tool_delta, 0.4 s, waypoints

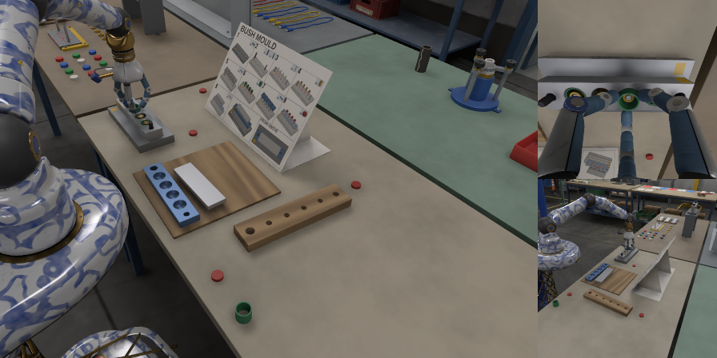R -388 635 1086, 0 100 1, -12 -1 99, 31, tips 0 -22 146, 22 13 147, -20 10 147. Base. Camera 707, 2 64 76, 100 -3 0

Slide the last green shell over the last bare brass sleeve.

R489474475500500500517t500491500i506503500m492505500 B500500500
